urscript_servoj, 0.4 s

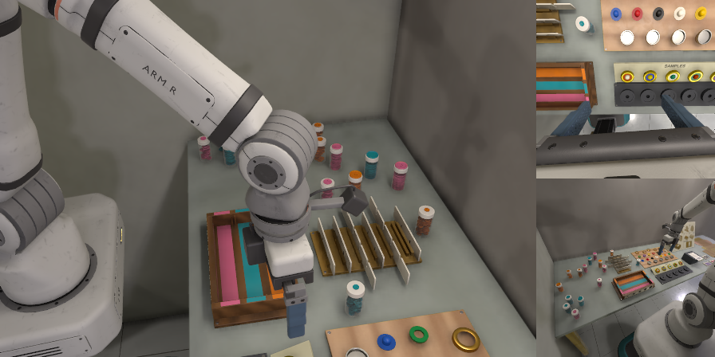R joints 32 13 115 0 52 -32, 431 -235 206, 0 0 -100, 0 -100 0, 110. Torso joints 464. Base. Camera 347 -622 704, 14 78 -61, 97 -22 -5
servoj([0.5645, 0.2225, 2.0146, -0.0001, 0.9043, -0.5644])
rq_move(0)
set_torso([0.464])
set_base([0.000, 0.000, 0.0000])

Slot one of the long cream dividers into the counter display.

servoj([0.4578, 0.2738, 2.0092, -0.0012, 0.8588, -0.6902])
rq_move(93)
